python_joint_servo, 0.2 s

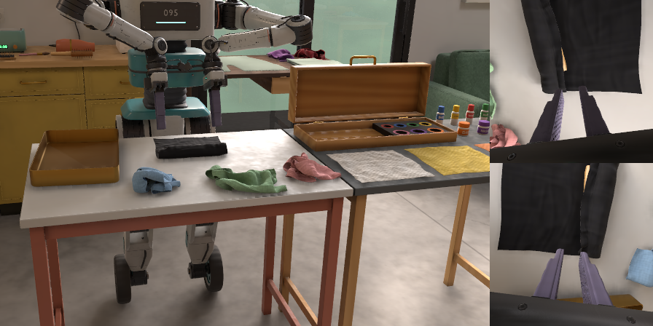R joints 103 16 -120 134 -119 73 35, 332 -65 84, 34 1 -94, 94 0 34, 26. L joints 86 36 -109 141 53 -86 19, 331 121 85, 35 1 -94, -94 1 -35, 26. Torso joints 387. Base. Camera 2111 -300 618, -90 27 -35, 27 96 3
right.servo_j([1.792, 0.280, -2.098, 2.345, -2.077, 1.269, 0.609])
right.gripper.move(0.026)
left.servo_j([1.505, 0.620, -1.894, 2.457, 0.919, -1.509, 0.338])
left.gripper.move(0.026)
torso.move(0.387)
base.move(0.000, 0.000, 0.000)

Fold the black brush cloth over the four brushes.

right.servo_j([1.834, 0.345, -2.037, 2.301, -1.867, 1.208, 0.436])
left.servo_j([1.552, 0.647, -1.813, 2.410, 1.144, -1.473, 0.230])
